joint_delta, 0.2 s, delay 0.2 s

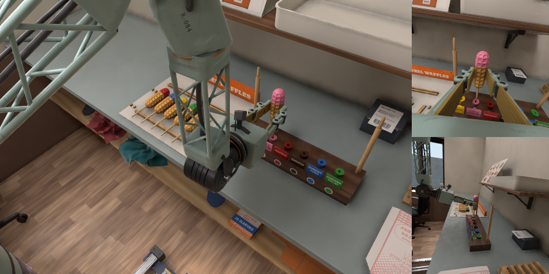R joints 28 54 127 -33 -76 0, 878 -251 975, 97 8 -25, 9 -100 0, 37. Torso joints 154. Camera 252 -576 1622, 48 47 -74, 65 -76 -7

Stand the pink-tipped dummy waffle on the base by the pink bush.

R500508498501495497497
